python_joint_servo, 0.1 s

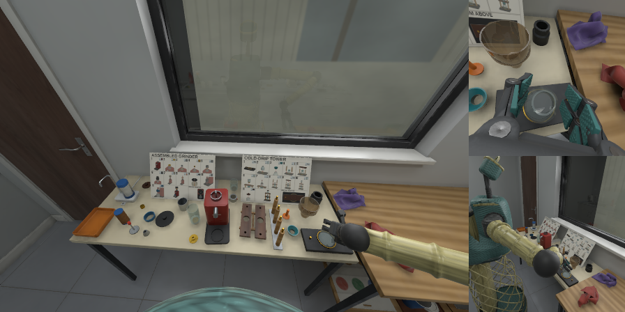R joints 92 65 56 130 26 64 97, 641 -314 123, 61 -10 -78, -16 -99 -1, 63. Torso joints 739. Base. Camera 134 24 842, 76 23 -60, 29 -96 0
arm.servo_j([1.610, 1.143, 0.977, 2.274, 0.456, 1.113, 1.701])
arm.gripper.move(0.063)
torso.move(0.739)
base.move(0.000, 0.000, 0.000)

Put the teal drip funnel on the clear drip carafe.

arm.servo_j([1.631, 1.160, 0.977, 2.305, 0.470, 1.129, 1.688])
